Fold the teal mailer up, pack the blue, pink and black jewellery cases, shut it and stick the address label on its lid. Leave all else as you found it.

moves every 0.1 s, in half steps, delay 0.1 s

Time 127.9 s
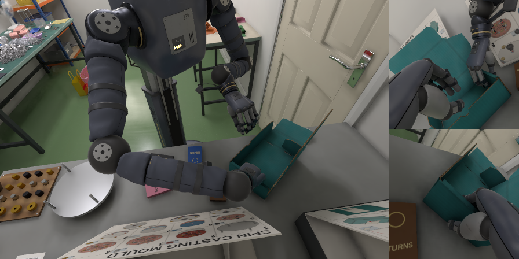C546 R529654328504600505560494580004t516550623i520570625m504568624r488566621l473569609e442588317 L532625365519588456466548581014t515468625i521439626m504439625r487439622l473437609e552619474

hold
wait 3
L499502502
Rt502517492r500497499l500499500
hold
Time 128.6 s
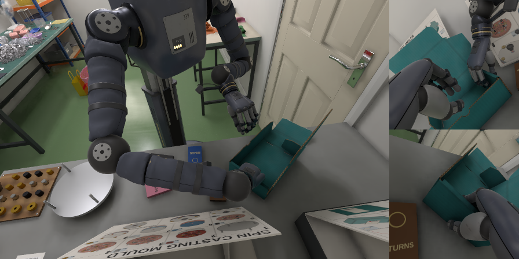C546 R529654328503600505560494580004t516550623i520570625m504568624r488566621l473569609e441588317 L532625365519588456466548581014t515468625i521439626m504439625r487439622l473437609e552619474

hold
Rt501509496i500493498m500498499r500499500 L508500509503502500500t500504500i500495500m500496500r500495500l500495500
Rt501500500i500500501m500500501r500501500l500501500 L517500517
R500500500t500498500i500502500m500502500r500502500l500502500 L522502520502502501500
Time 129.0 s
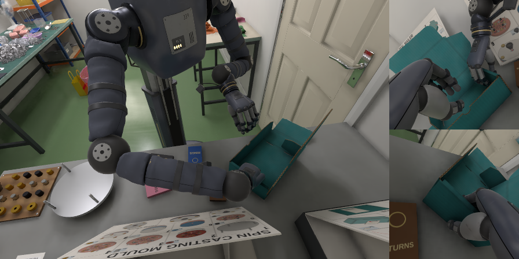C546 R529654328503600505560494580005t516550623i520570625m504568624r488566621l473568609e441588317 L533625367519588457467547582017t515469625i521437626m504437625r487437622l473434609e553618475

Rt500497500i500503500m500503500r500503500l500504500 L519502521502502501500
Rt500497500i500503500m500504500r500504500l500505500 L519502521503502500500
Rt500486500i500508500m500508500r500508500l500508500 L521502519504502501500
Rt499470501i500516500m500516501r500513501l500515500 L521500519503502503500
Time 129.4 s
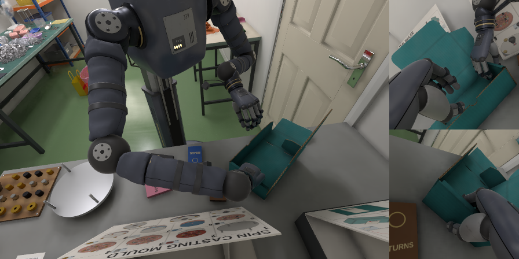C546 R529654328504600505560494580012t516546623i520574625m504572624r488570621l473573609e441588317 L537626371518589458468545583022t515472625i521434626m504435625r487434622l473432609e557615481

Rt499468501i500517500m500517501r500515501l500515500 L519500518502502501500
Rt499476501i501510500m500511501r500510500l500508500 L519504518503502500500
Ri501501500m500502500r500503500l500499500 L519502518504502501500
Ri500496500m500497500l500497500 L520502516503502503500
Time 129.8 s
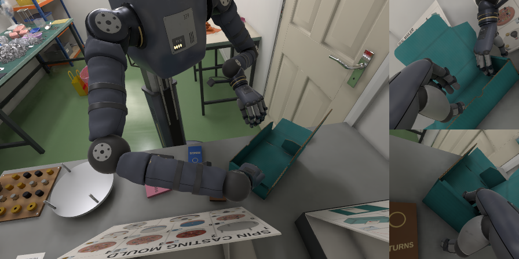C546 R529654328504600505560494580061t515514625i521590625m504589625r488585622l473588610e441588317 L542626375516590460469543585022t515472625i521434626m504435625r487434622l473432609e561611486

Rt500498500i500494500m500494500r500499500 L520504516502502501500e525474520
Ri500494500 L520506516504502501500e525474520
Ri500496500 L520506516504502501500
R503500503499504502500 L520506514504504501500
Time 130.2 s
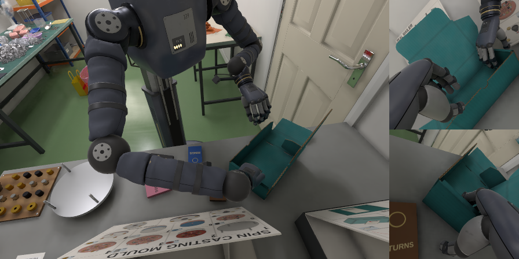C546 R529654328504600505560494580058t515511625i521584625m504583625r488583622l473585609e441588317 L546627379514591462470541586022t515472625i521434626m504435625r487434622l473432609e566606490

R508500506497508503500 L520506514
R509498508496508502500 L521506512503502503500
R509498508496508502500 L518508512504502501500
R508498506497510503500 L518508512504502501500
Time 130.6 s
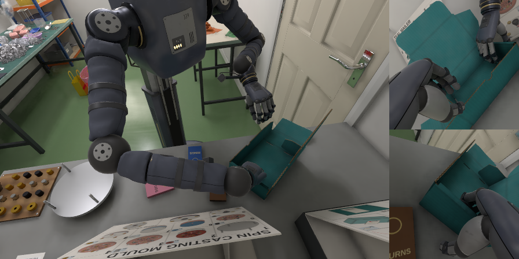C546 R531654329502600502564497577057t515511625i521583625m504583625r488584622l473585609e442588317 L550628382513593464471538588022t515472625i521434626m504435625r487434622l473432609e570601495

R509498508499510502500 L518508512504502501500
R508498509499508502500 L518508509504502501500
R507500508497508503500 L520508511504502501500
R508498506496508502500 L520508511504502501500
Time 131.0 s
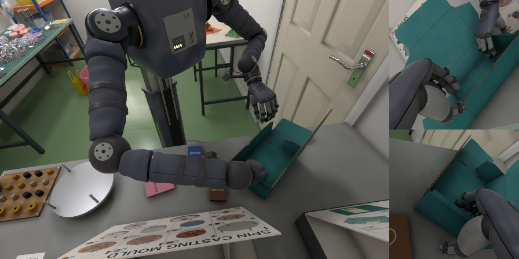C546 R533654331500600501569499572057t515511625i521583625m504583625r488584622l473585609e442588317 L554630385511594467473535590022t515472625i521434626m504435625r487434622l473432609e572597497

R509498508496508502500 L520508511504502501500
R509498508497508503500 L518508509504502501500
R507500508499508502500 L518510509506502502500
R503508505499506502500 L518510509506504502500
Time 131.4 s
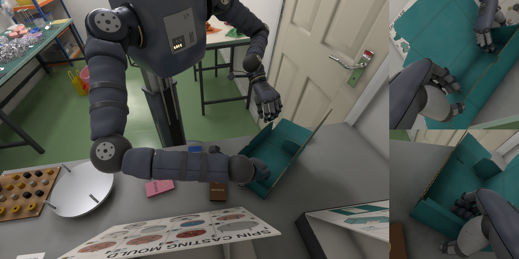C546 R535654332498600498574503568057t515511625i521583625m504583625r488584622l473585609e443588317 L559632387510595470474531591022t515472625i521434626m504435625r487434622l473432609e575593500

R500516503 L518508509
R500518500 L518508509504502501500
R498518499 L520510511
R497524497 L520510511504502501500
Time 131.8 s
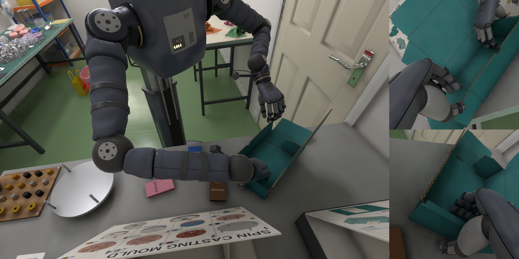C546 R535655333498600498575502566056t515511625i521582625m504582625r488584622l473585609e444588318 L563634389509596474475528593022t515472625i521434626m504435625r487434622l473432609e577589501

R497530497i500502501m500502501 L518510509506502502500
R495530496 L513506503503502503500
Rm500504501
Ri500504501m500505501
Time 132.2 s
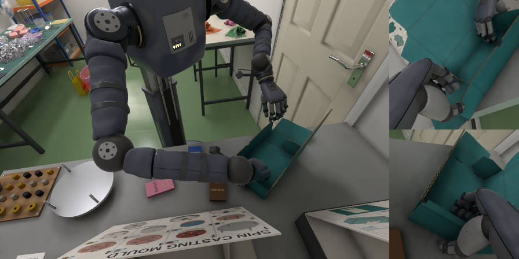C546 R535656333500600500575500566054t515511625i521580625m504580625r488584622l473585609e444589318 L565636391507597476476525594022t515472625i521434626m504435625r487434622l473432609e578585503

Ri500505501
Ri499505501m500506501
Ri499506501
Rm500506502 L504502495
L505502494
Ri499506501
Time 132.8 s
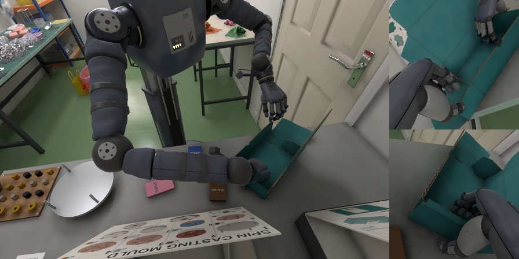C546 R535656333500600500575500566056t515511625i521581625m504582625r488584622l473585609e443589318 L565635391507597476476525594022t515472625i521434626m504435625r487434622l473432609e578585503

Ri499507501
hold
hold
Ri498507501 L504508495
L505516494
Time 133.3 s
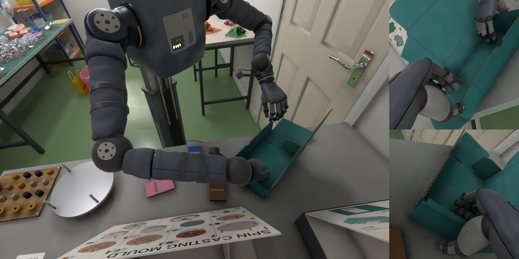C546 R535656333501600500575499566056t515511625i521581626m504583625r488584622l473585609e443589318 L565636391507597476476525594022t515472625i521434626m504435625r487434622l473432609e578586503

Ri498508500 L508532493
L510544490500502500500
L520536478500516500500
Ri498509500 L529518467500528500500
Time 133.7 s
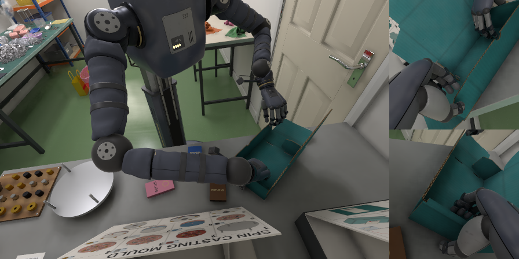C546 R535656333501600500575499566057t515511625i521582626m504584625r488584622l473585609e443589318 L566643389507597476479525594022t515472625i521434626m504435625r487434622l473432609e577588502

L531504461497534500500
L524500458496536502500
L513502452494536501500t500499499
Rm500503501 L505504450494534501500
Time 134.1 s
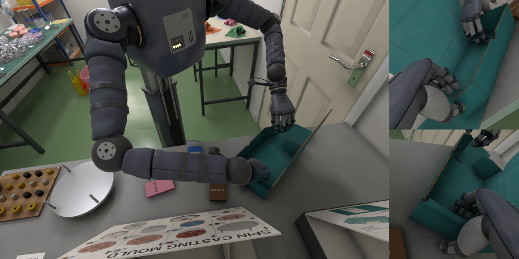C546 R535656333501600500575499566057t515511625i521582626m504584625r488584622l473585609e443589318 L571643381500596473504527596024t515473625i521434626m504435625r487434622l473432609e585582494

Ri499510499 L499504460496528502500t500498499
L494506472496520502500e531452448
L483506473496518505500t500497500
L488506477497518503500
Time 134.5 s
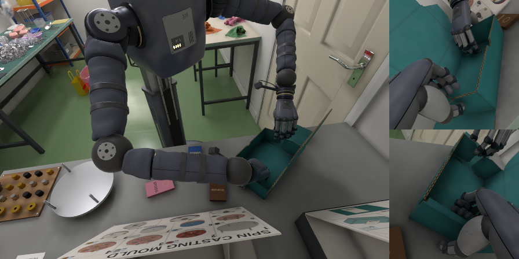C546 R535656333501600500575500566057t515511625i521583625m504584625r488584622l473585609e443589318 L569644374494595469522531592024t515473624i521434626m504435625r487434622l473432609e593572481

L488508477499516502500
Rm500503502 L492508481499514502500e514404388
Ri499509501 L493508487500516500500e502422402
Ri499508501 L492506488498518499500e496458435
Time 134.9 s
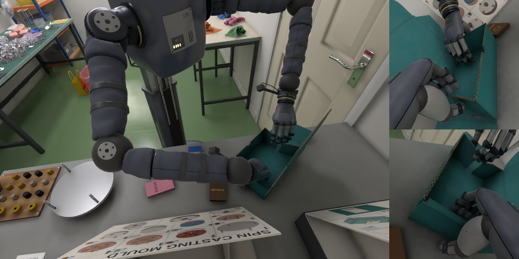C546 R535656333501600500575500566058t515511625i521584625m504583625r488584622l473585609e443589318 L566644369489594468533534588022t514472624i521434626m504435625r487434622l473432609e598554460

Re507502501 L474510487497524503500t501498500e491482441
L464508487497530503500e486488437
Ri500507500m500502502 L459508490497530503500e488494452
Ri500507500m499502502 L457508499496528505500t502499500e491506470
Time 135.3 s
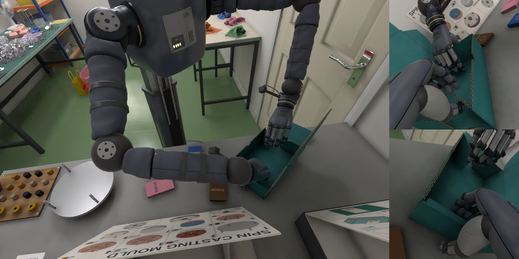C546 R535656333501600500575500566058t515511625i520584626m504584625r488584622l473585609e443588318 L559645367482593468550536579022t514471625i521434626m504435625r487434622l473432609e596547446

Ri500507500 L464506507496522505500t502500499e496510486
Ri500506500 L475502508497514503500e500512503
L507492501502504501500e505502517
L540480491504494498500e506486521
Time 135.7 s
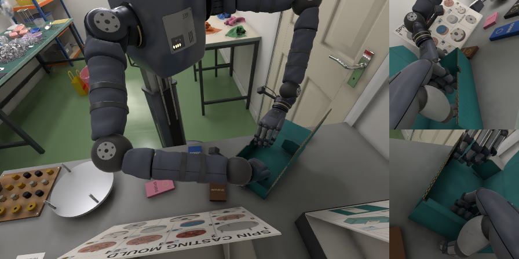C546 R535656333501600500575499566058t515511625i521584626m504583625r488584622l473585609e443589318 L552646368476592469559539570022t515471624i521434626m504435625r487434622l473432609e595549443

L549460491505492497500e509468528
L540444499505492497500t500501501e508456532
Ri501506500 L530434514e510454552
L526436534502496501500e508456566
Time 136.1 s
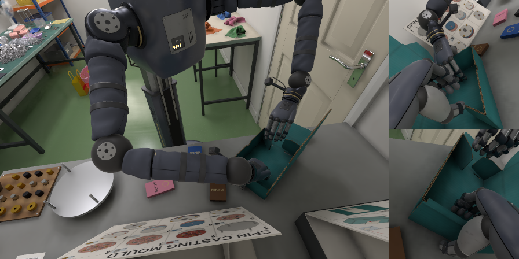C546 R535656333501600500575499566057t515511625i521584626m504583625r488584622l473585609e443589318 L561635368480594471556535575022t516472624i521434626m504435625r487434622l473432609e597542449

L539456550502494501500t499500500e507470577
Rm498503502 L556480561500494500500e503486585
Ri501505500 L571500565500496500500e501502585
L574512565502496501500e497518583
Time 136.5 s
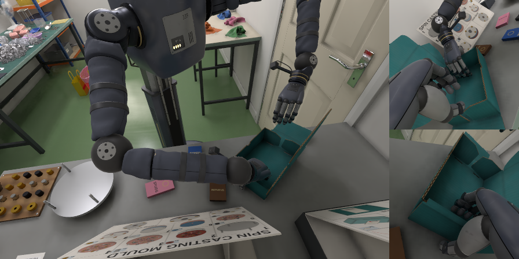C546 R535656333501600500575499566057t515511625i521583625m504583625r488584622l473585609e443589318 L570627381481593470553536577022t515472624i521434626m504435625r487434622l473432609e598536466

L578516563502496501500e495528573
L578518563502496501500e492530568
L570532557502496501500e492538558
Ri501505500e507504503 L559546548500496500500e490552541
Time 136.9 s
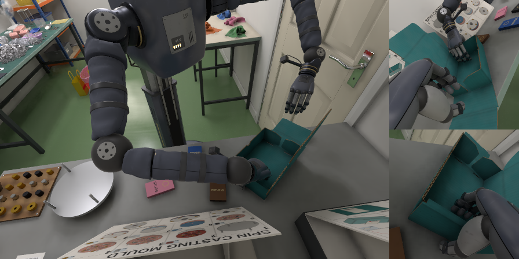C546 R535656333501600500575499566057t515511625i521583625m504582625r488584622l473585609e443589318 L586630395482593469551536579022t515472624i521434626m504435625r487434622l473432609e597541483

L542564531499496502500e493560518
L524576514e498560493
L509554502499500502500
Rm498504502
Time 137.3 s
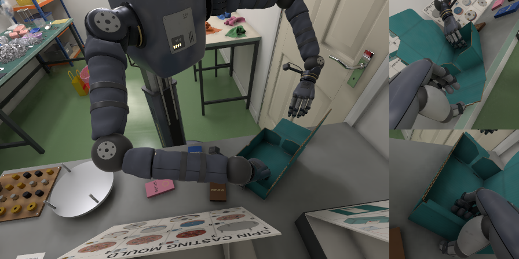C546 R536656333501600500575499566057t515511625i521583625m504582625r488584622l473585609e443589318 L593643402481593468549537579022t515472624i521434626m504435625r487434622l473432609e596554487

L503504497
hold
Ri502504501m498504502 L503506497t500503500i500497500m500497500r500497500l500497500
L501526493t500511500i500489500m500488500r500489500l500489500
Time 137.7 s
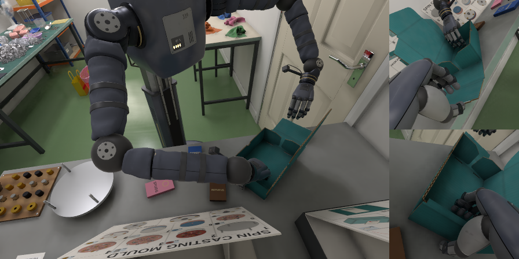C546 R535656333501600500575499566057t515511625i521584625m504583625r488584622l473585609e443589318 L594644402482593468549537579023t515472624i521434626m504435625r487434622l473432609e596555487

L499548489499500502500t500514500i500486500m500486500r501488500l500488500
L491544480r500489500l500490500
Ri501503500m498504502 L481528472499500502500l500495500
L474512466
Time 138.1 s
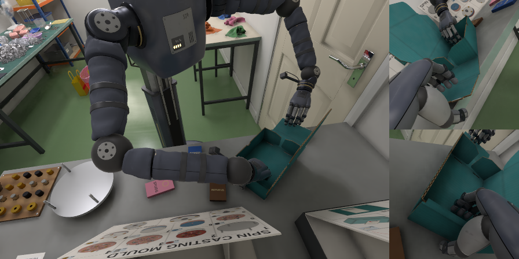C546 R536656333501600500575499566057t515511625i521583626m504583625r488584622l473585609e443589318 L591652399481592467549538579049t515485624i521421626m504421625r488421622l472419609e596561483

L469500465r500499500
L472490465
L478482464500502500500
L480478464
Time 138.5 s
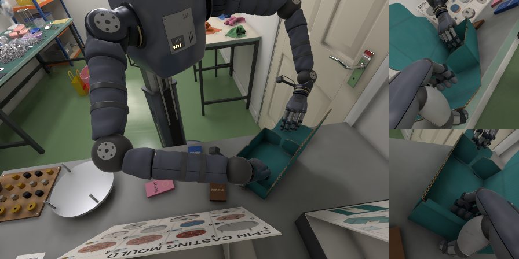C546 R536656333501600500575499566057t515511625i521583625m504583625r488584622l473585609e443589318 L585651392480592467549538578052t515487624i521420626m504420625r487420622l472418609e596562480

Ri501503500 L483476463500504500500
Rm499505501 L485476465500504500500t500499500
L488472464500504500500
Rm499505502 L490470464503506500500
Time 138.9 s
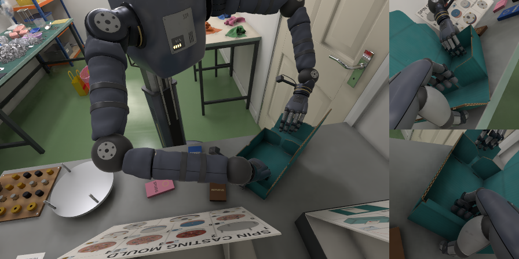C546 R536656333501600500575499566057t515511625i521583625m504583625r488584622l473585609e443589318 L581645385480592467551538577053t515488624i521420626m504420625r487420622l472418609e597559476

L490470464504506498500t500496500
Rm499505502 L487470462505506497500t500495500
L486472460505506497500
Ri500502501 L480478461507508495500t500494500
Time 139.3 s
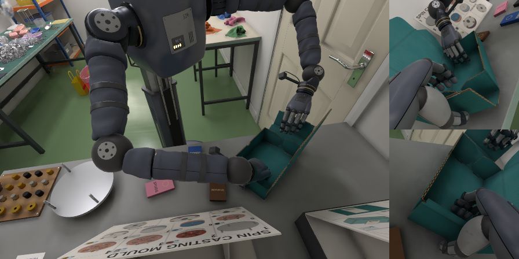C546 R536656333501600500575500566057t515511625i521583625m504583625r488584622l473585609e443589318 L578638378481594471555535576054t515489624i521420626m504420625r487420622l472418609e598553469

L477482461508508496500
L475484461508506496500t500494500
Rm499506502 L472490462508506493500
L469494462508506493500
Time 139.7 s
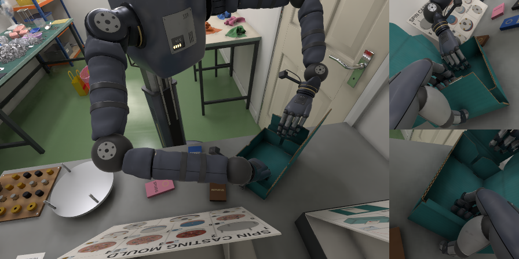C546 R536656333501600500575499566057t515511625i521583625m504583625r488584622l473585609e443589318 L572633370483596477560529574051t515486625i521420626m504420625r487420622l472418609e599547460

L469496465507506495500
Ri500501501m500505502 L488486483501502498500
L512472504497498503500
Ri500501500m500505502 L520462514496496505500t500499499
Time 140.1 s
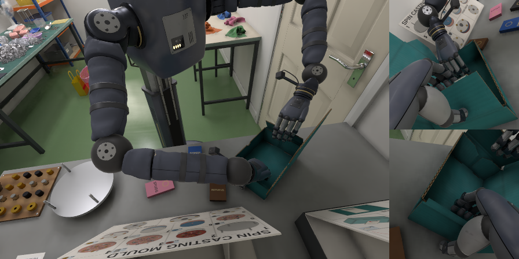C546 R535656333501600500575499566058t515511625i521584626m504583625r488584622l473585609e443589318 L567630365485597480563525574049t515484625i521420626m504420625r487420622l472418609e597542451

L518456512496496505500
Ri500501500 L526450521499498502500t499501499
L538448536504500498500e500464551
L547466550504502498500t500501500e501490565
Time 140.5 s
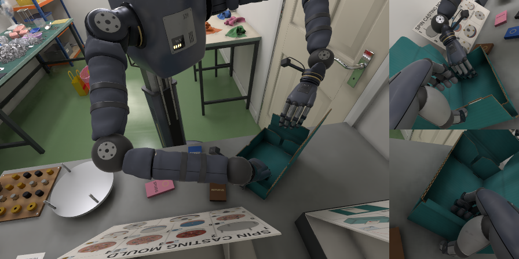C546 R536656333501600500575499566057t515511625i522583625m504583625r488584622l473585609e443589318 L572619371484596478561527574049t515484624i521420626m504420625r487420622l472418609e598536459

L555488562t500502501e501518578
Ri499500500 L560504566e499536581
Ri499500500 L560512566e494534575
L557514566e491522562
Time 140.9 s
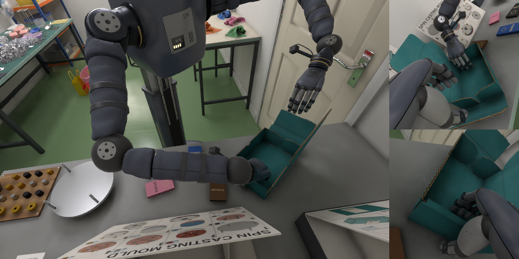C546 R536656333501600500575499566057t515511625i521583625m504583625r488584622l473585609e443589318 L584616385484597479562526574051t514486624i521420626m504420625r487420622l472418609e598538476

L554516564e491516549
R494530498 L544532548500502500500e495520529
Rm500506502 L530554529497504503500
L517564511496504505500
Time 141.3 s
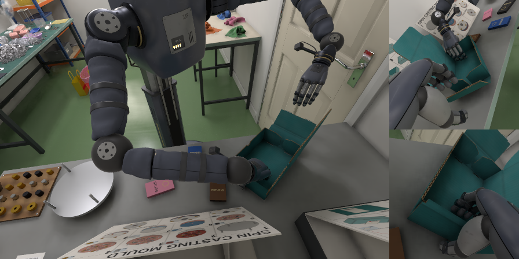C546 R536656333501600500575499566057t515511625i521583625m504582625r488584622l473585609e443589318 L593622398484596479562527574051t514486625i521420626m504420625r487420622l472418609e596543487

Rm500507502 L508566499496504505500
Ri499500501 L504544495
hold
L503502497500500500500
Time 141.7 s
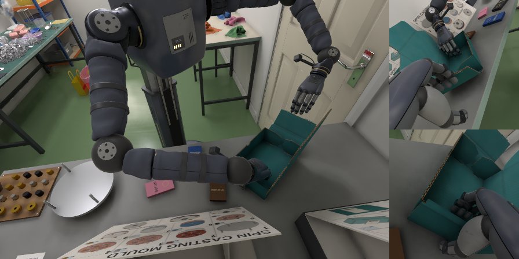C546 R536656333501600500575499566057t515511625i521583625m504582625r488584622l473585609e443589318 L595632399481595477563530571051t514486625i521420626m504420625r487420622l472418609e597550484

Ri499500500m501507502
L504504495
L495520481497504503500
L485532465495508506500
L474516459
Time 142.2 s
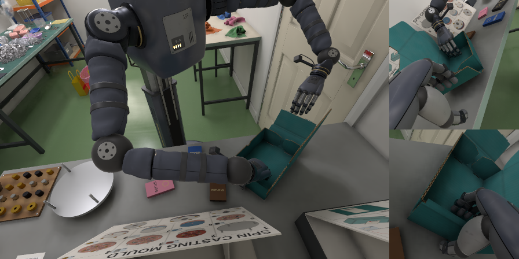C546 R536656333501600500575499566057t515511625i521583625m504583625r488584622l473585609e443589318 L594634397480595476564531570051t514486625i521420626m504420625r487420622l472418609e597552482

Rm501508502 L467488458
L461476459
L461478459m500499500
L461484456m500499500
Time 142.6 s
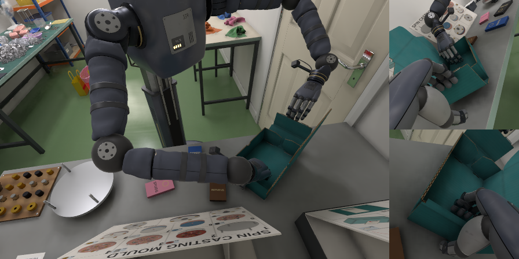C546 R536656333501600500575499566057t515511625i521583625m504583625r488584622l473585609e443589318 L586632389478594475565534568051t514486625i521420626m504421625r487420622l472418609e598552477

L461492456
Ri498499501 L460498455
L460504455
L464512455
